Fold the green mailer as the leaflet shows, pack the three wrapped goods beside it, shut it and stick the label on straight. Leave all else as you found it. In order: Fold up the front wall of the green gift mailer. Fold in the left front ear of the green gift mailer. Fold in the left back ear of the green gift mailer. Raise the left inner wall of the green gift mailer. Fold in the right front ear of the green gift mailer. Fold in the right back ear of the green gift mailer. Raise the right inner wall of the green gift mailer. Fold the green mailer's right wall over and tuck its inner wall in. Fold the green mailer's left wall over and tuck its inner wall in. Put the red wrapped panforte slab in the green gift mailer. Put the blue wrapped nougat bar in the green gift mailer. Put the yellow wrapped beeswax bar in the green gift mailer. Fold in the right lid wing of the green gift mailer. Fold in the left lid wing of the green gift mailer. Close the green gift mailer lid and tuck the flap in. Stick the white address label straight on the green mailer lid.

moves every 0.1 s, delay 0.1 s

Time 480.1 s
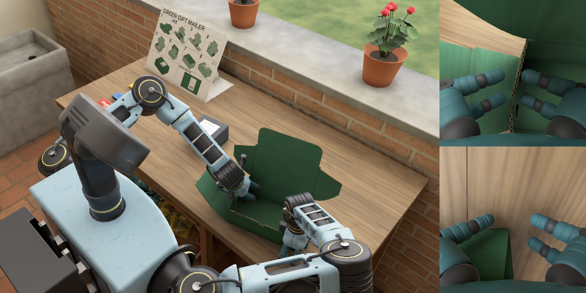C545 R561766402507600497451501413043t519470614i519529614m481529613r481471614e564673338 L519750452517587546593501464019t519518609i519482609m481482608r481518609e454658456

L467444481482480493500t500504500i500496500m500496500r500505500
L461443482475473490500m500497500
L457446485471469489500t500503500i500496500m500496500r500504500
L455457493468466488500e421493527
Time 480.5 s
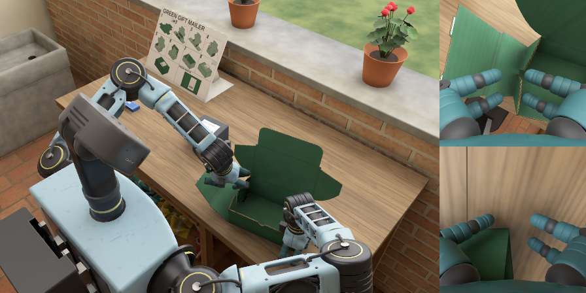C545 R560765402507600497450501413043t519470614i519529614m481529613r481470614e564673338 L508733447517594530598486489028t519522609i519479609m481478609r481522609e438650463

L454472503466466488500t500502500i500497500r500502500e415507525
L455492515465465488500
L456509526465465488500t500501500m500499500
L456521533466465488500
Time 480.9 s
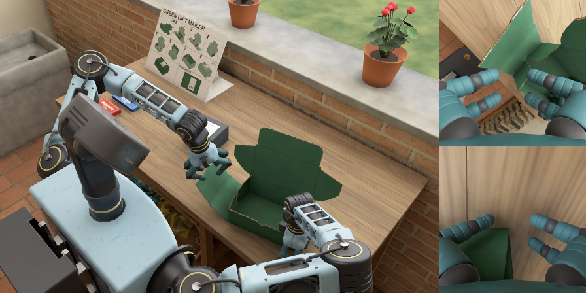C545 R560765402507600497450501413043t519470614i519529614m481529613r481470614e564673338 L492728451526596499590476537032t519524609i519476609m481476609r481524609e410654471

Rr500501500 L457528537466465487500t500501501m500499501r500501501
L459534536467465487500
L465541531467465487500
L480552520469467488500
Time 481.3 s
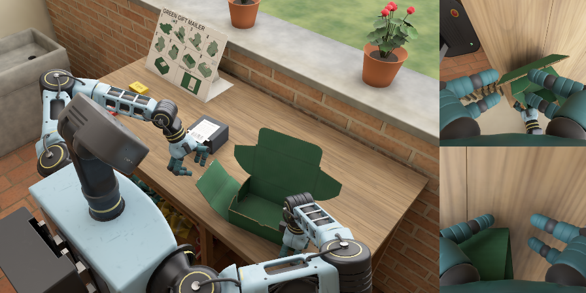C545 R560765402507600497450501413043t519470614i519529614m481529613r481471614e564673338 L480739461544587478565485574033t519525610i519476609m481475610r481525610e385669468

L497560508473470490500
L518560494480478493500
L533553485488485495500
L531536484
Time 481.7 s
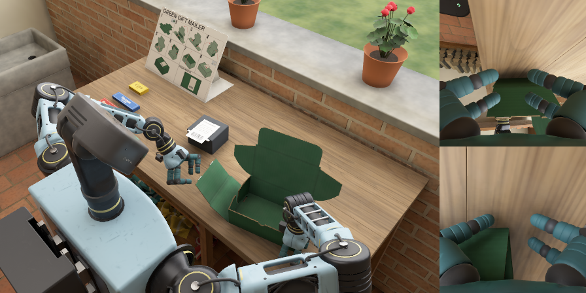C545 R560765402507600497450501413043t519470614i519529614m481529613r481471614e564673338 L483755461556578472546499589033t519525610i519476609m481475610r481525610e386676469

L521519488
hold
L504501496500500500500
hold
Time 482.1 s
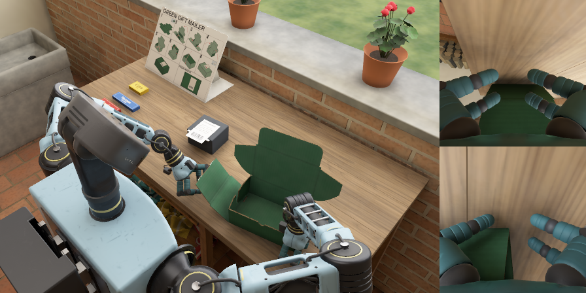C545 R560766402508600497450501413043t519470614i519529614m481529613r481471614e564673338 L488760458558577472544500590033t519525610i519476609m481475610r481525610e391677471

hold
Rr500500499
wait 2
L502500499
Rr500499500 L503500499
hold
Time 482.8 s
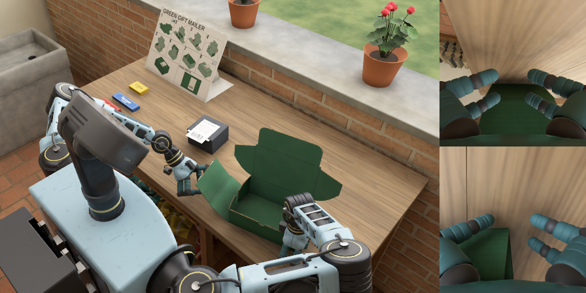C545 R560766402507600497450501413043t519470614i519529614m481529613r481471613e564673338 L488760458558577472544500590033t519525610i519476609m481475610r481525610e392678471

hold
hold
L511485497500501500500
L520470496500502500500
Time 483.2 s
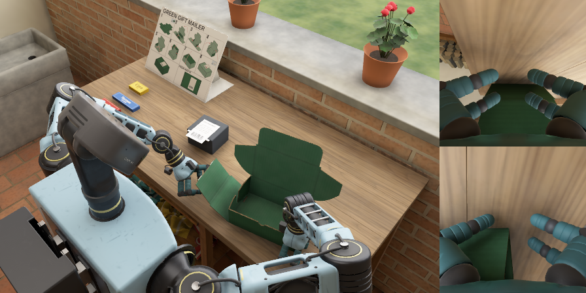C545 R560766402507600497450501413043t519470614i519529614m481529613r481471613e564673338 L489759458558577472544500590033t519525610i519476609m481475610r481525610e392677471

L528457495500503500500
L532453493500503500500
L539453486500503498500
Rr500499501 L547457478499502496500
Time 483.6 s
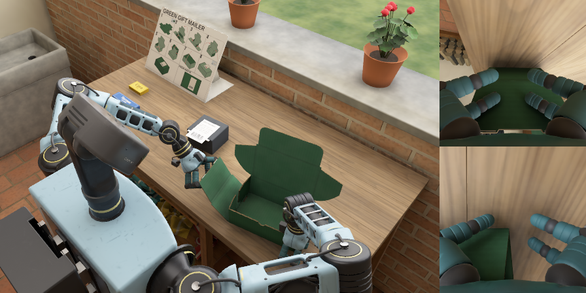C545 R560766402507600497450501413043t519470614i519529614m481529613r481471613e564673338 L498745456557576470546500589033t519525610i519476609m481475610r481525610e397673472

L556465471497501494500
L561475467496500493500
L559490467496500493500e552499501
Rr500499500 L553504469496500493500e552503498
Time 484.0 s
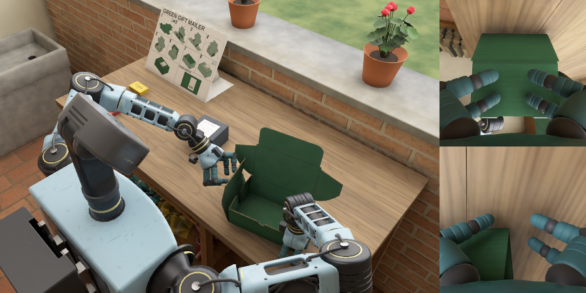C545 R560766402507600497450501413043t519470614i519529614m481529613r481471614e564673338 L516736447561572467547500588033t519525610i519476609m481475610r481525610e411670474

L541517476e542508497
L529526483e535513496
L514531491e520517498
L502532497501500501500i500499501e512515498
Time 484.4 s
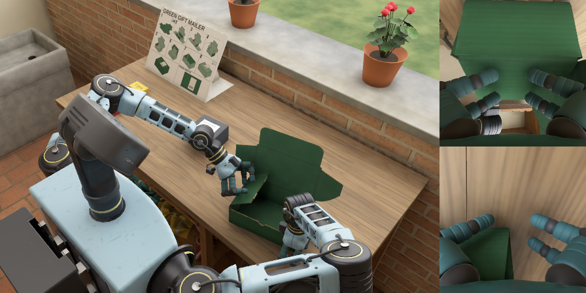C545 R560766402507600497450502413043t519470614i519529614m481529613r481470614e564673337 L527741442565568466547500588033t519524609i519476609m481475610r481525610e423673473

Rr500500499 L491528503506500512500e514494497
Rr500501500 L483519508512500524500
L482517509518499535500t500501501
L484518510522499540500
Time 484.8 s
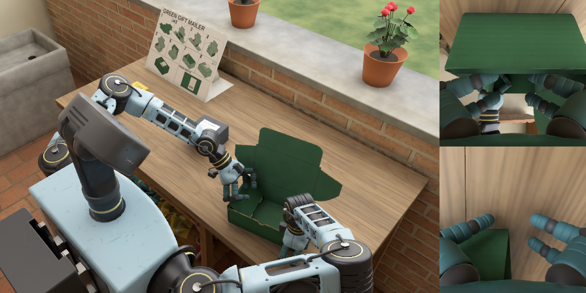C545 R560766402508600497451501413043t519470614i519529614m481529613r481471613e564673339 L525746441551582472548500588033t519524609i519476609m481475610r481525610e431667471

Rr500500499 L487519511523499542500
Rr500501500 L488520511523500540500
Rr500500501 L487522510518500532500t500502501
Rr500500501 L487525510513500523500
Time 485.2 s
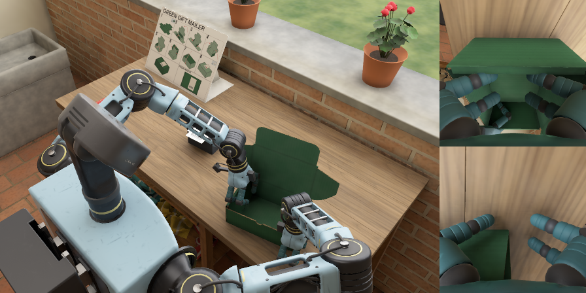C545 R559766403508600498453502412043t519470614i519529614m481529613r481471613e563672339 L524750442511599494547500588033t518524609i519475609m481475610r481525610e451660459

Rr500500501 L487529511
Rr500501500 L487533511503501504500t500502501
R499500502500500500500r500501500 L499501502500500500500m500500499r500500499
L500497502499500499500t501503503i500497504
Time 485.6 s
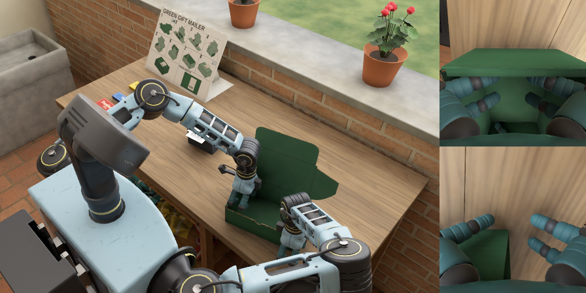C545 R559766403508600497454501411043t519470614i519529614m481529613r481471614e563672340 L523754442499600501547499588030t518524608i519478606m481475610r481525610e458663455

Li500496505
R500501499 Li500497504
Li500498502
Rr500500499
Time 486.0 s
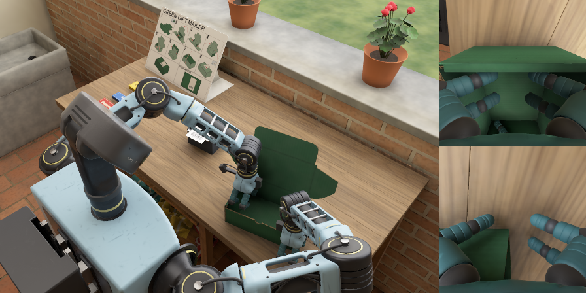C545 R559765404508600498454502411043t519470614i519529614m481529613r481471614e563672339 L524752443500600500546500589036t519526610i519475611m481475609r481525609e457661455

Lt499498499i500503498m500503499r500497499
R499504499r500500499 Lt499495498i500506497m500506498r500494498
R498508499 Lt500494497i500508495m500507497r500492497
R498509500 L497495502i500506496m500504498r500496498
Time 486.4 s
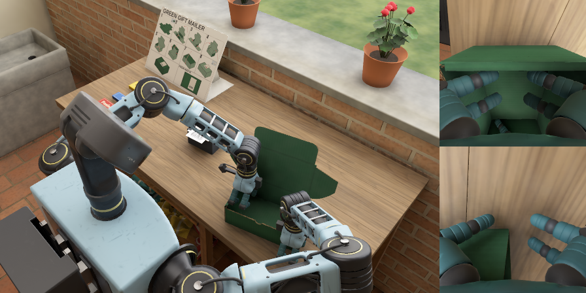C545 R559766404508600498454502411043t519470614i519529614m481529613r481471613e563672339 L524752442501600500546500589028t518522609i519478609m481480607r481520607e457661455

L498486502t500503501i500497500m500495502r500505502
R498508499 L498477503i500494502
Rr500499500 L498477503t500505502i500493503
hold
